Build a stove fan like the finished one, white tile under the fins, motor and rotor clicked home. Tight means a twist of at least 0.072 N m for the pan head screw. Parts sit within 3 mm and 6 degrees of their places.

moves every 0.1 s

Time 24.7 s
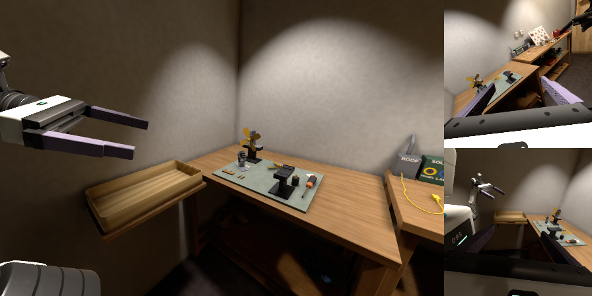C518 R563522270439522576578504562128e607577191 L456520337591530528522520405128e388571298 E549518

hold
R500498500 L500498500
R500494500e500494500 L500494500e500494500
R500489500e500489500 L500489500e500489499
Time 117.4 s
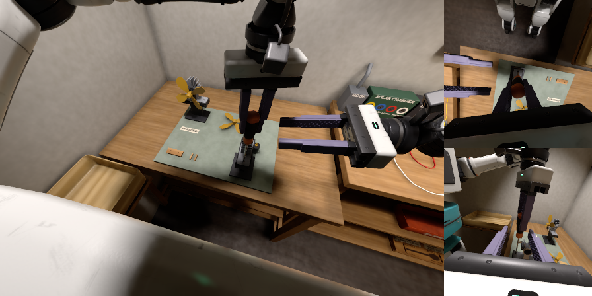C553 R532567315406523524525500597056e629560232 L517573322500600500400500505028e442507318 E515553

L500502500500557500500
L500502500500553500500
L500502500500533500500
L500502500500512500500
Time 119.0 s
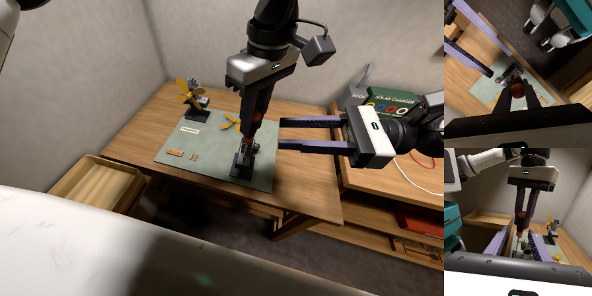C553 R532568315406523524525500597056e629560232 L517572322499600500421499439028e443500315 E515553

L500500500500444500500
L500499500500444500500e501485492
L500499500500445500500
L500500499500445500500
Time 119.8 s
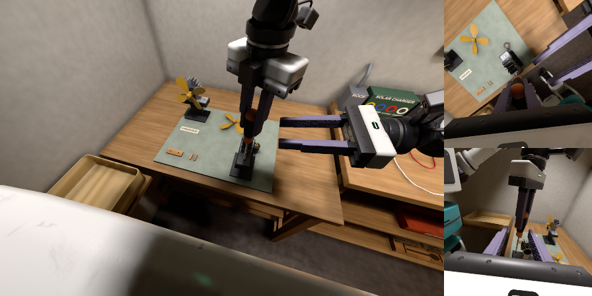C553 R532567315406523524525500597056e629560232 L517572322500600500576500435028e445488307 E515553

L500500500500445500500
L500500500499445500500
L500499500500445500500e510484484
L501499500500444500500
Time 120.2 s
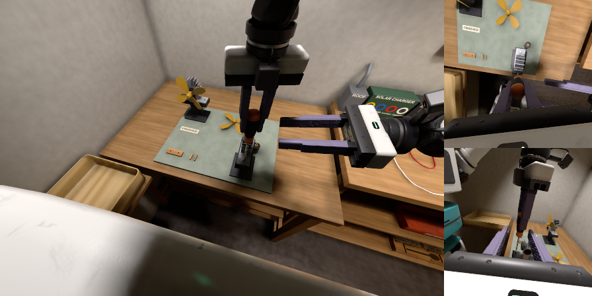C553 R532567315406523524525500597056e629560231 L517572322500600500599500513028e448482301 E515553

L500500501500444500500
L500501501500450500500e506493492
L500503500500476500500
L500506500500507500500
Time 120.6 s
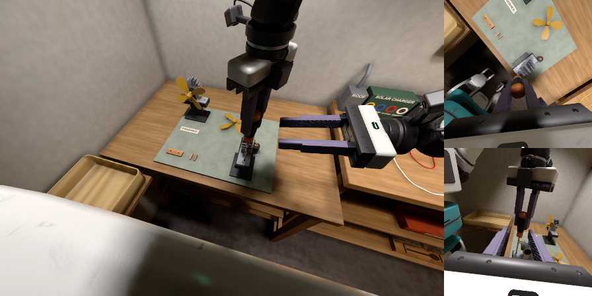C553 R532567315406523524525500597056e629560232 L517573322501600500572499570028e451478298 E515553

L500505500500532500500
L499505500500548500500
L499505500499555500500
L499505500499557500500
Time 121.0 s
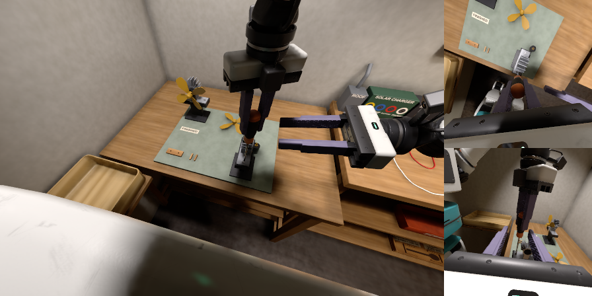C553 R532567315406523524525500597056e629560232 L517573322500600500599500516028e447483303 E515553

L499505499500557500500
L499506499500557500500
L500503500499557500500e495516512
L500504500499557500500
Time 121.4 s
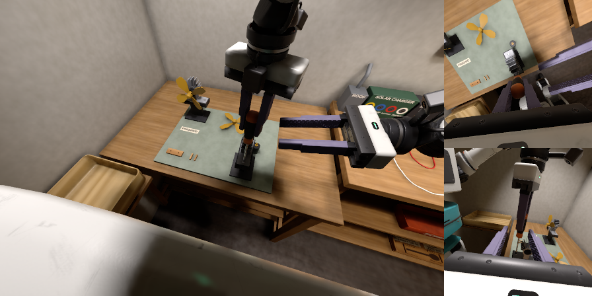C553 R532567315406523524525500597056e629560232 L517573322500600500584501445028e445490309 E515553

L499504500499556500500
L499504500499556500500
L499503500499557500500e495514509
L499503500499557500500
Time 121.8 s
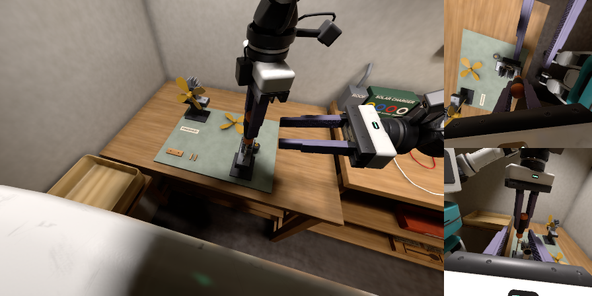C553 R532567315406523524525500597056e629560232 L517573322499600500515501401028e443496313 E515553

L499503500499556500500
L499503500499556500500
L499503500499557500500e498512506
L500503500500557500500
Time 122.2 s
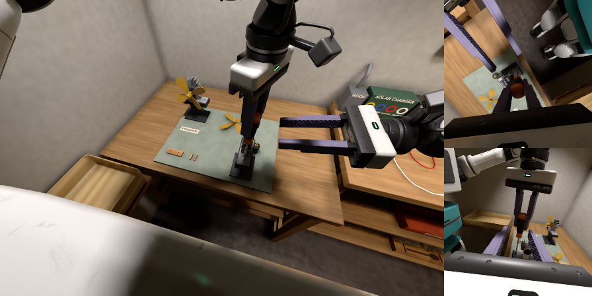C553 R532567315406523524525500597056e629560232 L517573322500600500429500430028e442502316 E515553

L500503500500556500500
L500503500500556500500
L500503501499556500500
L500503501500557500500e500507503
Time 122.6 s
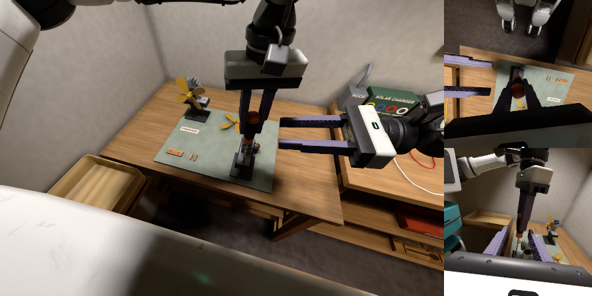C553 R532567315406523524525500597056e629560232 L517573322500600501400500505028e442507319 E515553

L500503500500557500500
L500503500500552500500e499506502
L500503500500533500500
hold
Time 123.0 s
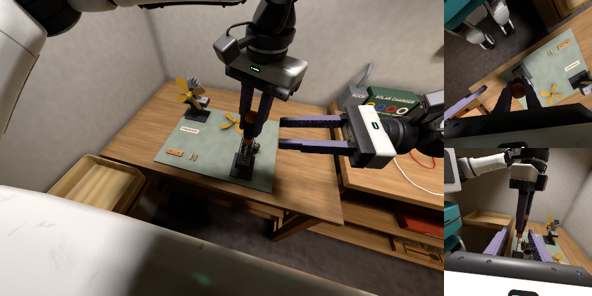C553 R532567315406523524525500597056e629560232 L517573322500600501427500568028e442509319 E515553

hold
hold
L500499501500493500500
L500496501500482500500
